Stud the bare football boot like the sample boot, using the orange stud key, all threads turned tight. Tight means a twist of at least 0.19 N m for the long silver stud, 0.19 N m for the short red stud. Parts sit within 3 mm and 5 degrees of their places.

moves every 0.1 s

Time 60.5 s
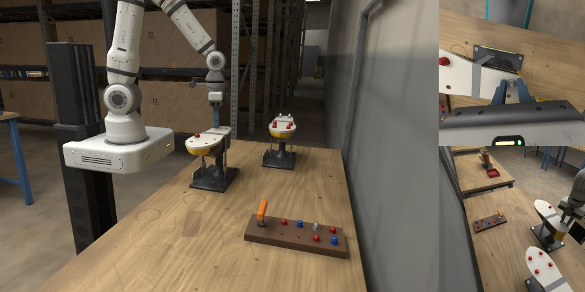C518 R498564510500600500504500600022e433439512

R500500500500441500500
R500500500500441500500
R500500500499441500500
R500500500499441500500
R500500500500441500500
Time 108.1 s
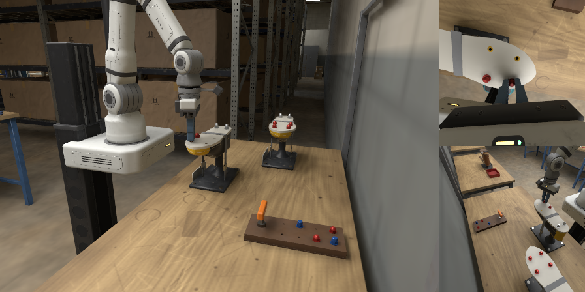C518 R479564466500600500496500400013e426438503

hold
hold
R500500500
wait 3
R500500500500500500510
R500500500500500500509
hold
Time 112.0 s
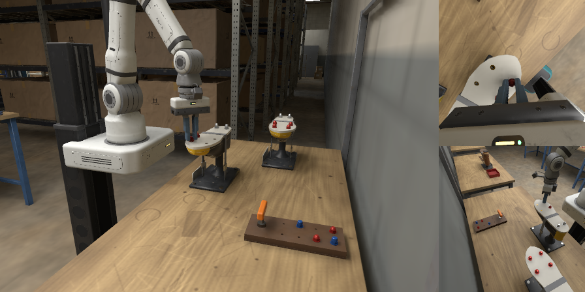C518 R479564465500600500409500458013e426438503

hold
R500500500500509500500
R500500500500531500500
R500500500500551500500
R500500500500558500500
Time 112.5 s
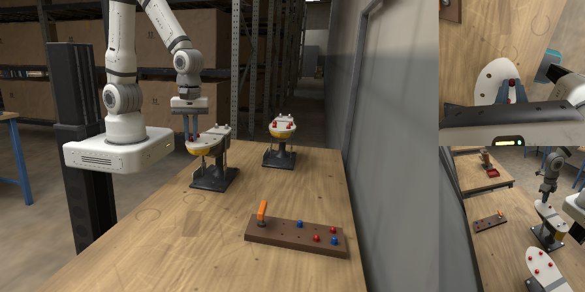C518 R478564465500600500400500509013e426438503

R500500500500559500500
R500500500500559500500
R501500500500559500500
R501500500500559500500
R501500500500559500500
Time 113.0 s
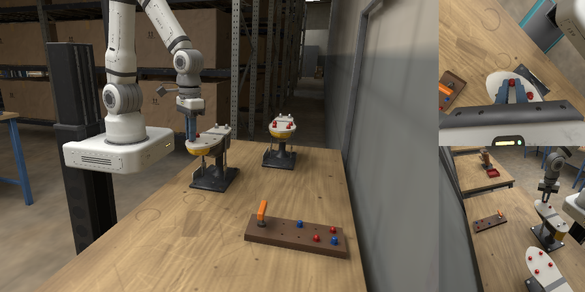C518 R478564466500600500462500592013e426438503

R501500500500559500500
R501500500500559500500
R501500500500559500500
R501500499500559499500
R501500499500559499500
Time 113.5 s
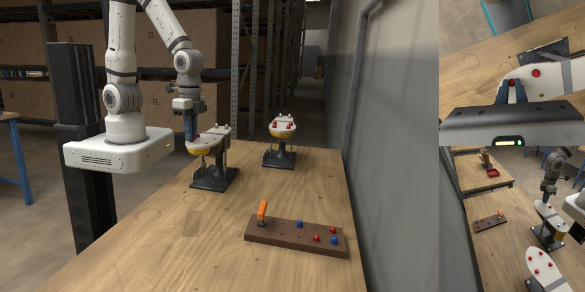C518 R478564466500600500555500583013e426438503

R501500499500559500500
R501500499500559500500
R501500499500559500500
R500500499500559499500
R500500499500559499500
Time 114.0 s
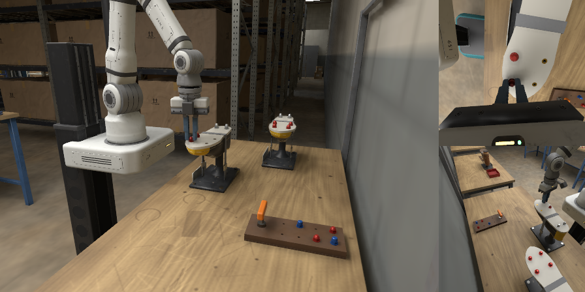C518 R478564466500600500598500479013e426438503

R500500499500559500500
R500500499500559500500
R500500499500559500500
R500500499500559500500
R500500499500559500500
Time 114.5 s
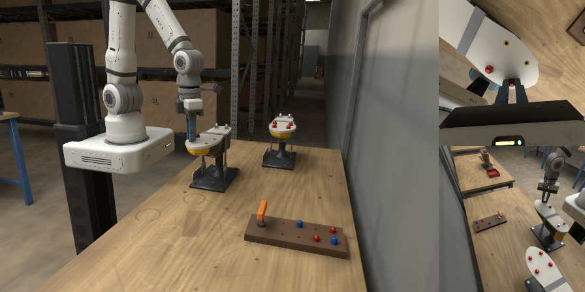C518 R479564466500600500526500404013e426438503

R500500499500550500500
R500500499500528500500
hold
hold
R500500500500500500510
R500500500500500500509
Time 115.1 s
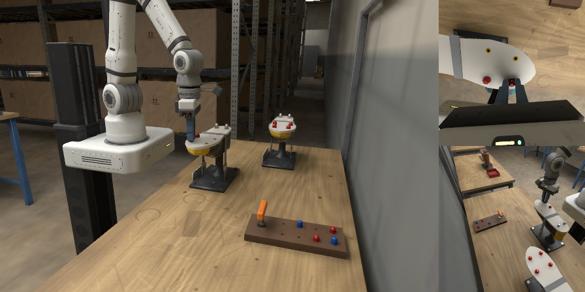C518 R479564466500600500491500400013e426438503

hold
hold
R499500500500498500500
R499500500500480500500
R500500500500457500500
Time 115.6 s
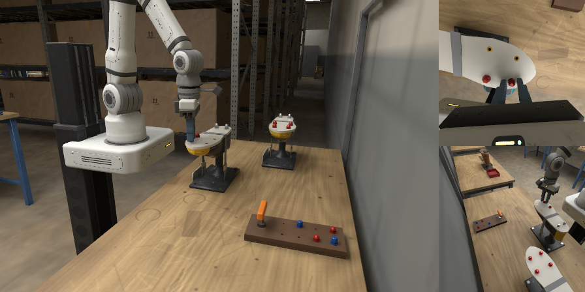C518 R478564466500600500495500400022e426438503

R500500500499444500500
R500500500499442500500
R500500500500441500500
R500500500500441501500
R500500500500441500500
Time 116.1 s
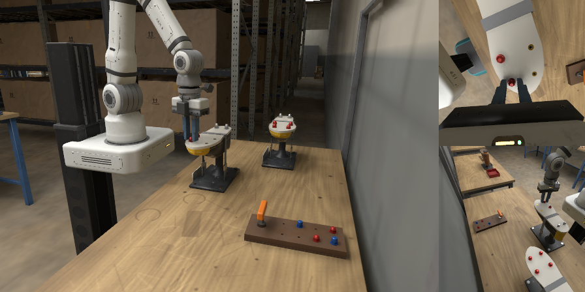C518 R478564465500600500588500453022e426438503

R500499500500441500500
R500499500500441500500
R500500500500441500500
R500500500500441500500
R500500500500441500500
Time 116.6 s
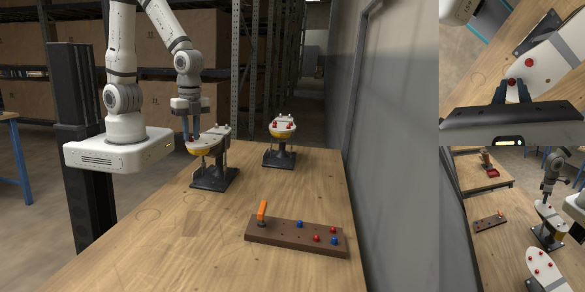C518 R478564466500600500582500557022e426438503

R500500500500441500500
R500500500500441500500
R500500500499441500500
R500500500499441500500
R500500500500441500500
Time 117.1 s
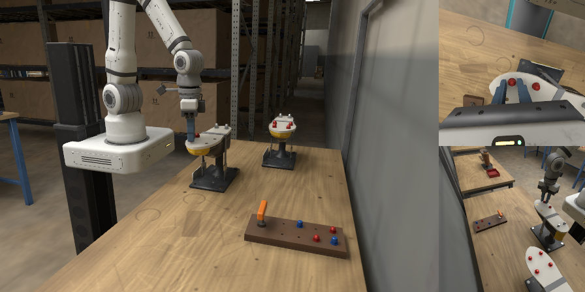C518 R479564466500600500488500599022e426438503

R500500500500441500500
R500500500500441500500
R500499500500441500500
R500499500500441500500
R500500500500441500500
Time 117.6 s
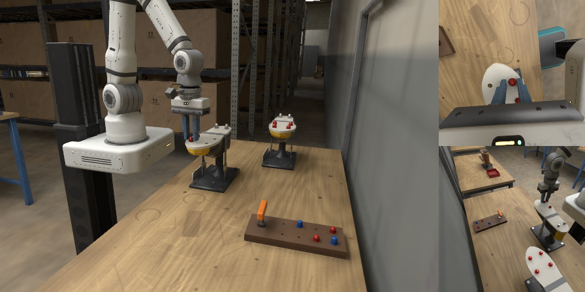C518 R479564466500600500406500535022e426438503

R500500500499441500500
R500500500499443500478
R499500500500461500500
R500500500500484500500
hold
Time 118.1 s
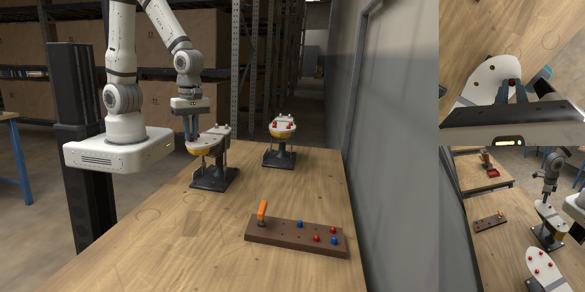C518 R478564466500600500409500459014e426438503

R500500500500501500500
R500500500500520500500
R500500500500543500500
R500500500500556500500
R500500500500558500500
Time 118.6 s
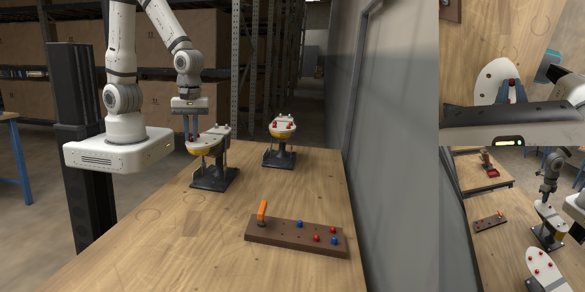C518 R478564466500600500400500509013e426438503

R500500500500559499500
R500500500500559499500
R500500500500559500500
R500500500501559500500
R500500500501559500500
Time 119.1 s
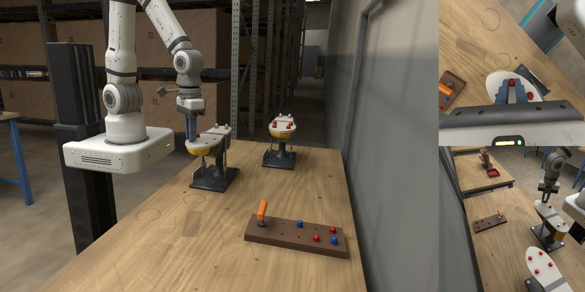C518 R478564466500600500461500592013e426438503

R500500500500559500500
R500500500500559500500
R500500499500559500500
R500500499500559500500
R500500499500559500500
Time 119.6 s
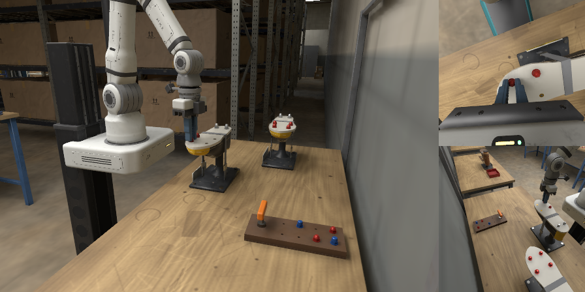C518 R478564466500600500564500577013e426438503

R500500499500559500500
R500500499500559500500
R500500499500559500500
R500500499500559500500
R500500499500559500500
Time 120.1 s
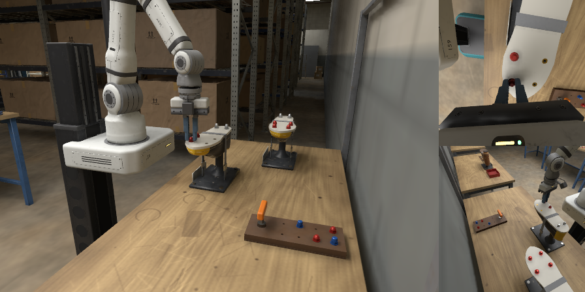C518 R478564466500600500598500479013e426438503

R500500499500559500500
R500500499500559500500
R500500499500559500500
R500500499500559500500
R500500499500558500500
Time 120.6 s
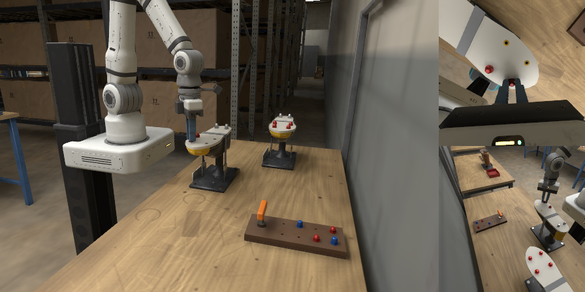C518 R478564466500600501526501404013e426438502

R500500499499540500500
R500500500499516500500
R500500500500503500500
hold
hold
R500500500500500500510
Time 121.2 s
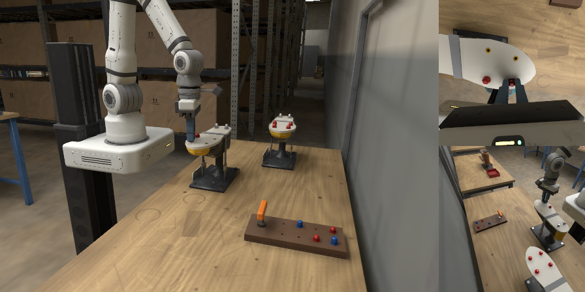C518 R478564466500600500491500400013e426438503

R500500500500500500509
hold
hold
R500500500500498500500
R500500500500480500500
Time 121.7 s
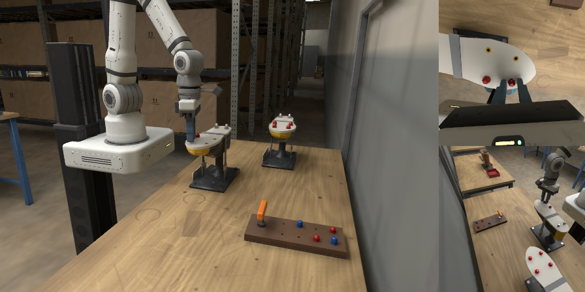C518 R479564466500600500495500400022e426438502

R500500500500458500500
R500500500500445500500
R500500500500441500500
R500499500500441500500
R500499500500441500500
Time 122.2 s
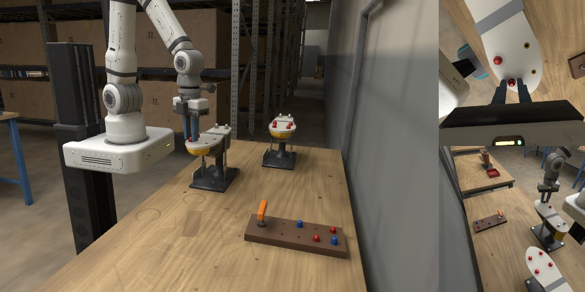C518 R479564466500600500583500444022e426438502

R500500500500441500500
R500500500500441500500
R500500500500441500500
R500500500500441500500
R500500500500441500500
